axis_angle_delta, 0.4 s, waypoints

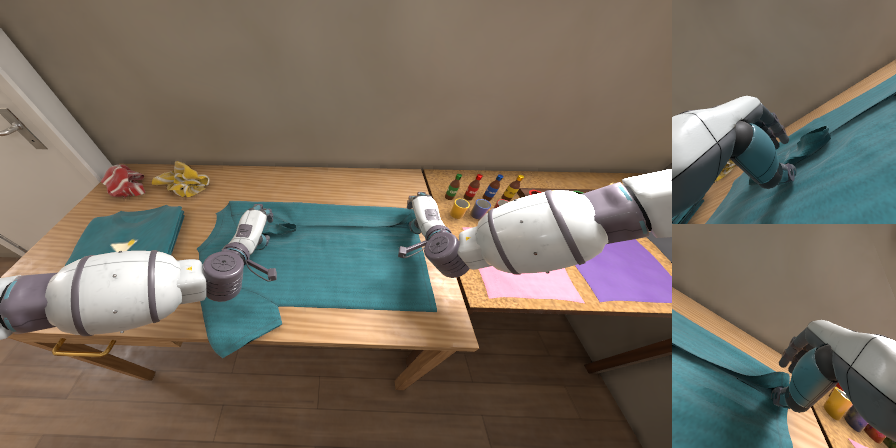R 757 -252 839, 61 -3 -79, 79 -3 61, 39, tips 22 28 153, 30 88 154, 6 87 155. L 697 218 840, 61 -2 -79, -79 3 -61, 40, tips 21 -27 153, 30 -87 154, 6 -87 154. Base. Head 0 49. Camera 201 0 1426, 66 0 -75, 0 -100 0

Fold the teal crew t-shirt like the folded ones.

right position: -0.3 0.0 0.2; rotation: -0.91 0.33 -0.25 0.1; gripper: 4.2; thumb: -0.1 -0.3 0.1; index: 0.0 0.0 0.0; middle: 0.0 0.0 0.0
left position: -0.3 0.0 0.2; gripper: 3.8; thumb: 0.0 -0.1 0.0; index: 0.0 0.0 0.0; middle: 0.0 0.0 -0.1
base: 0.0 0.0 0.0
